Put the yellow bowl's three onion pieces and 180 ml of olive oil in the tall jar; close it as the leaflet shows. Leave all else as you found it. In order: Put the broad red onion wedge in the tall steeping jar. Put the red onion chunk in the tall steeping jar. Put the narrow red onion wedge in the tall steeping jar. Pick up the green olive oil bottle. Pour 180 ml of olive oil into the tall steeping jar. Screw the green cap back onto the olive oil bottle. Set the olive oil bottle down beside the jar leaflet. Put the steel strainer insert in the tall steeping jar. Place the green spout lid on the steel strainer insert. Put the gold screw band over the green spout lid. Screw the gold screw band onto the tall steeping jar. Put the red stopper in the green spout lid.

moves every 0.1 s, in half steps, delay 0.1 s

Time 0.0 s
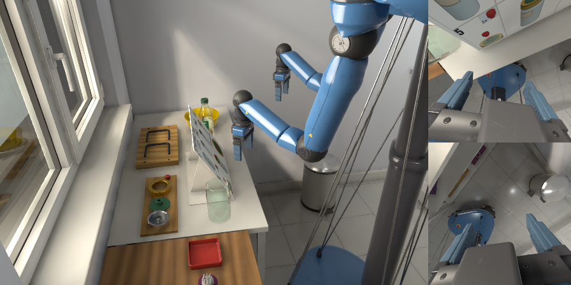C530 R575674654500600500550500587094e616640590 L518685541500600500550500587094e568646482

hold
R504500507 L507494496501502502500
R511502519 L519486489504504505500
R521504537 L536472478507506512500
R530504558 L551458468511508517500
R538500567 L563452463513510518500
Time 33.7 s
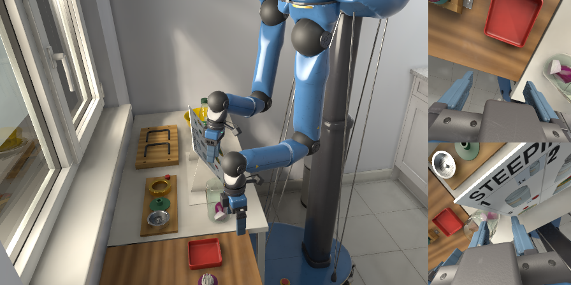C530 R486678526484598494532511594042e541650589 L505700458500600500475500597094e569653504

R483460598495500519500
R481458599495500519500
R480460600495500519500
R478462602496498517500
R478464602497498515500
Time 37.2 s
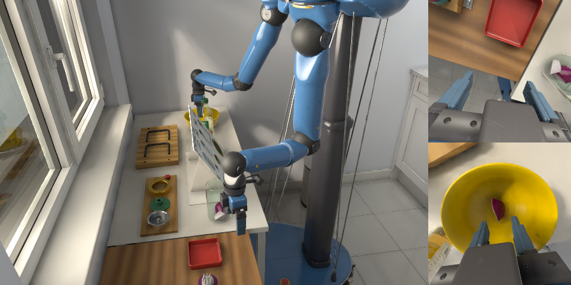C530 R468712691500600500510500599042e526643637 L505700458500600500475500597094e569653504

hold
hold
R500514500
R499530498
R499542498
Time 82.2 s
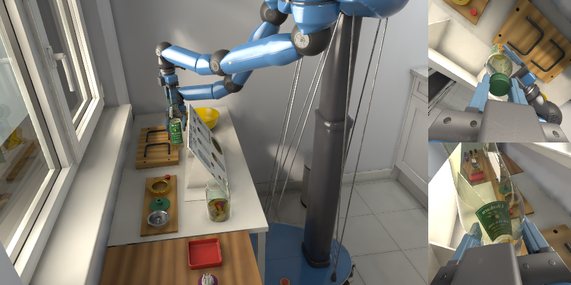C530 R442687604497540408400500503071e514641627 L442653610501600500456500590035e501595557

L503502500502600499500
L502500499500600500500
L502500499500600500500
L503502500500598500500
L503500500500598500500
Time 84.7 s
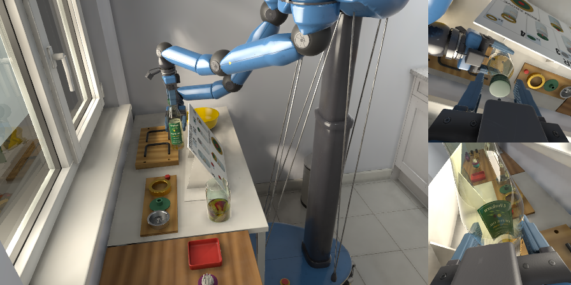C530 R442687604498540408400502502071e513640627 L442654609501600500528499404056e502596557

R496500517500506500500 L495462488500496500500
R491500536502512499500 L488468473500490500500
R486502561503520495500 L477476454501480502500
R481504584503526495500 L467484436501472502472
R486500598503532495500 L464494423501466502500
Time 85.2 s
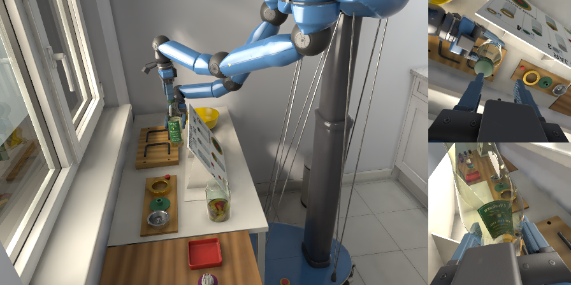C530 R440688612491541409401503511071e513640631 L439645604500600500536500407056e500598554

R496494605503536495500 L465500415501462502500
R520488598500534497500 L474514413500462500500
R545482588497532500500 L482526413500462500500
R569488567495530504500 L489538412500462500500
R585502546497524505500 L494544411501464502500
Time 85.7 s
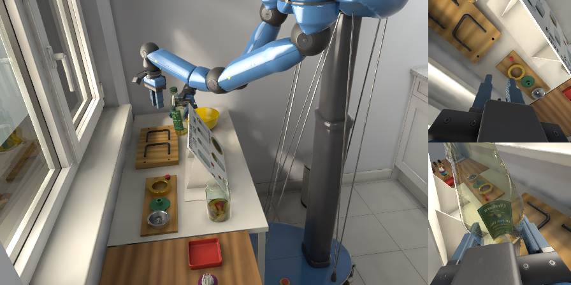C530 R443686639464542417410507542071e523642637 L430648581499600501566501425028e498608541

R591522518500516506500 L496552412501464502500
R590540495502512506500 L498558410500462500500
R584550482502508506500 L499562412502462499500
R575554481502504506500 L502564412502462499500
R549552487 L503566414500462500500
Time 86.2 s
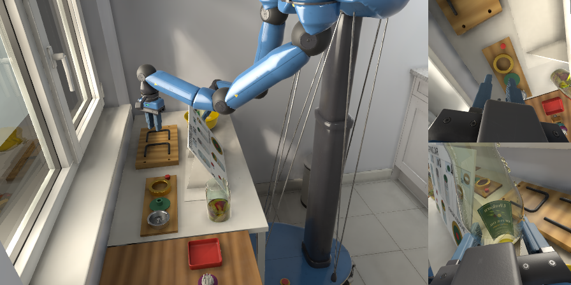C530 R467693644449540424418502557071e543651626 L429663556498600502588503453028e502622526

R523546494 L505566415500464500500
R509536498502500499500 L506566417502464499500
R503526500502502499523 L504566418503462500500
R500514500 L504566418503462500500
L506566417503464500500
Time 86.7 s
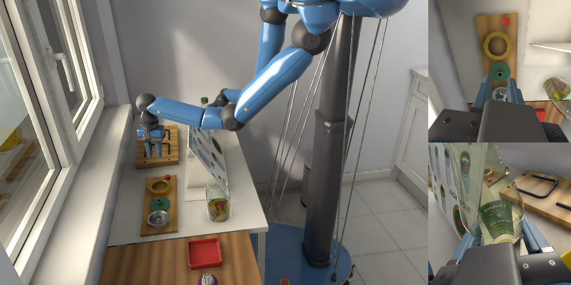C530 R474705642447540425418500558071e546652624 L429682533498600503599502488028e508632514

L506566420504464499500
L507566421504462499500
L505566422503462500500
L507568424503464500500
L506562427506466500500
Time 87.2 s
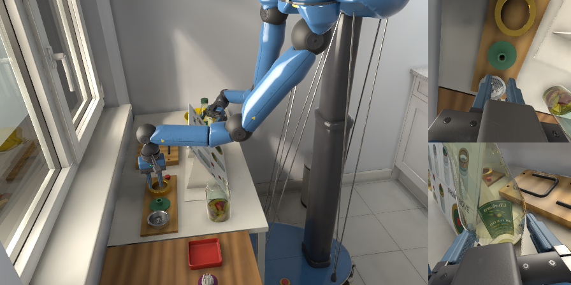C530 R474705642447540425418500558094e546652624 L431701510497600506597501525028e512636503

L506556432506468500500
L504542449503474500500
L503528469500484500500
L503514485500492500500
L502502496
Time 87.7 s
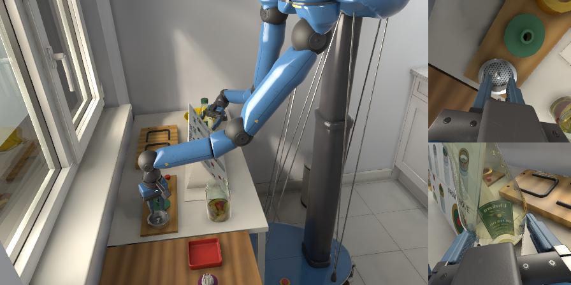C530 R474705642447540425418500558094e546651624 L432714494495599509587500549028e512635496

hold
hold
R509492511 L502514499
R519484526 L502528499
R529476544 L502538499
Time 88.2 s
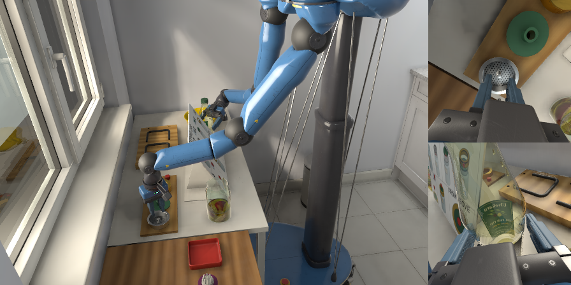C530 R475705643447540425418500558094e546651624 L432716493495599509586500550028e511635496

R537472553 L500544500
R531476547 L500540500
R523484533 L500528500
R511492517 L500516500
hold
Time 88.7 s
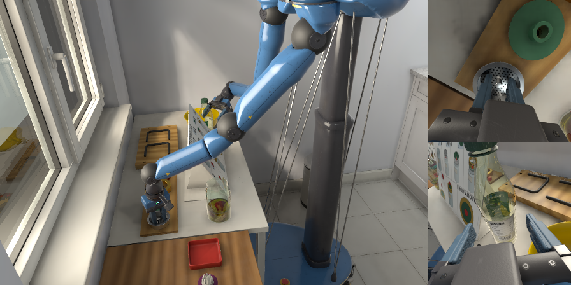C530 R483699654447540425418500558094e546650629 L432727493495599509586499550028e505630495

hold
L502498499498500501493
hold
hold
L500500500502500499493
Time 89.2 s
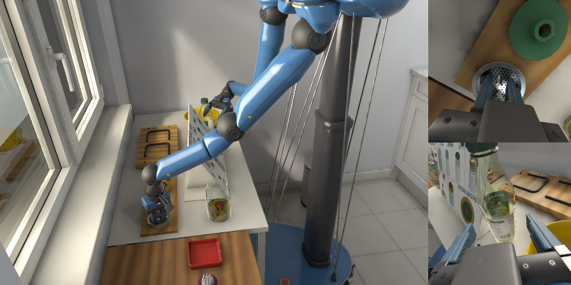C530 R483698655447540425418500558094e546650630 L432727493495599509586500550021e505630495

R500498500 L500500500
L500500500500500500494
L500500500
L500500500500500500496
hold
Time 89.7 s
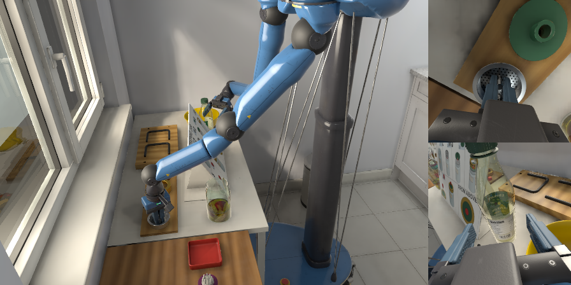C530 R483698655447540425418500558094e546650630 L432727493495599509586500550011e504629495

L500500500500500500496
L500500500500500500504
hold
hold
hold
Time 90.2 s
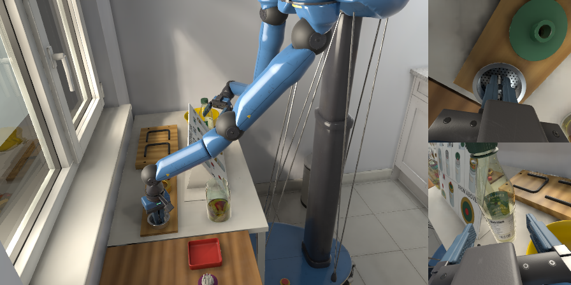C530 R483698655447540425418500558094e546650630 L432727493495599509586500550011e504629495

hold
hold
hold
hold
R499494514504500499500 L500484500
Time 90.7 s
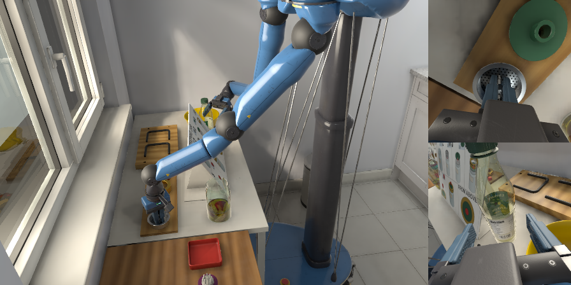C530 R483698655447540425418500558094e546650630 L432727493495599509586500550011e504629495

R497488531510502497500 L503464500
R496480551517504496500 L517448501500492497500
R493474566522504495500 L534436503501484492500
R477474566524506491500 L550428507501478489500
R454476557525508487500 L566426510501472489500
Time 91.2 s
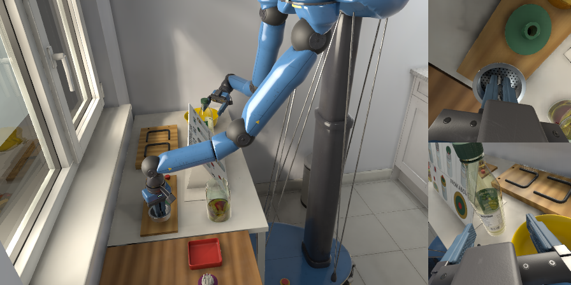C530 R482694665447550432420496559094e545649634 L436717493497600509583497555011e514637496

R430482535524512485500 L576426512501468489500
R411488509520514486500 L578428515501466492500
R402494483518514487500 L582434517497466497500
R405498465521514490500 L586440519496466501500
R412502451522514492500 L591448518497466503500
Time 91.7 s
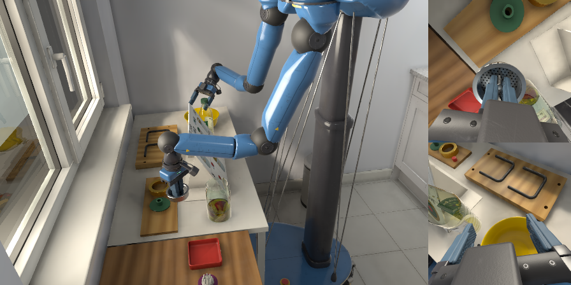C530 R462690672449570450426494567094e537647636 L456696497501600508563493577011e535648499

R420504442523512494500 L596460518498464504500
R426504437523510494500 L596478518497464505500
R433504439522510495500 L594494515498468507500
R448502450519508497500 L578502513498474507500
R463502466512504498500 L555502509500482506500
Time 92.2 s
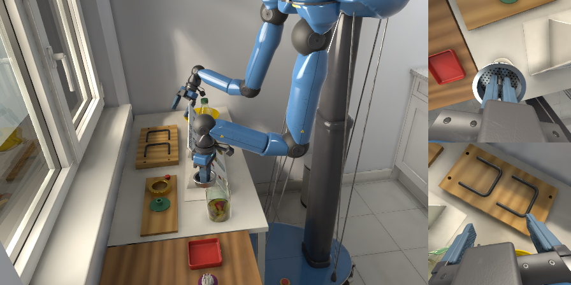C530 R440691657450582472432483572094e533649626 L482688501493600504535499594011e562653501

R479502481506502498500 L528502505501490502500
L510500502500496500500
hold
R500500500 L498500501
hold
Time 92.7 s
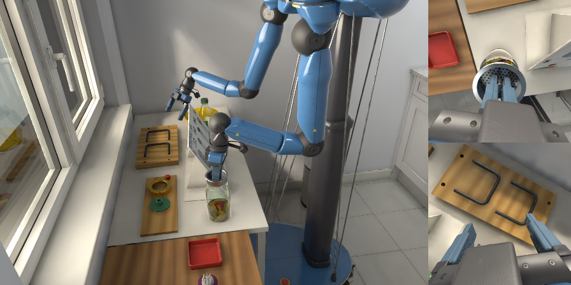C530 R434691653451585478434480572094e531649624 L490688503490599503526500597011e572653501

L502506499
L502518499
L503526500
L501530502
L500532500
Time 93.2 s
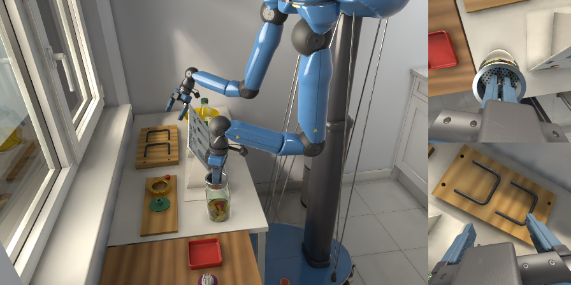C530 R434691652451584478434480572094e531649624 L490692502490599503526500597011e573653501

L500530500500500500512
L500520500
hold
hold
hold
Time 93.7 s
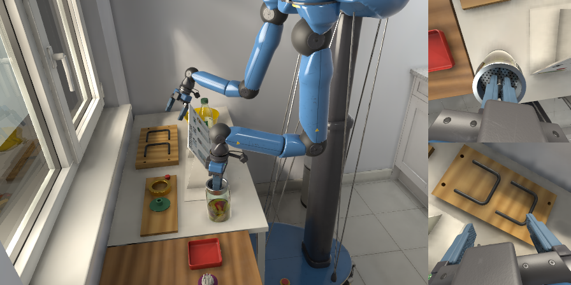C530 R434691652451584478434480572094e531649624 L490698503490599503526500597011e574653501

L500500500
hold
hold
L500482500
L500466500
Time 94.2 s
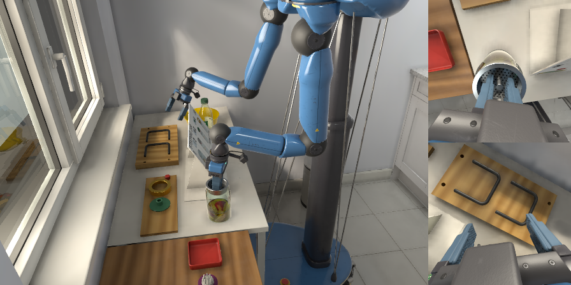C530 R434691652451585478434480572094e531649624 L490698503490599503526500597023e574653501

L497460500
L488462502500498500500
L470474502
L449488504500496500523
L427506509500494497500
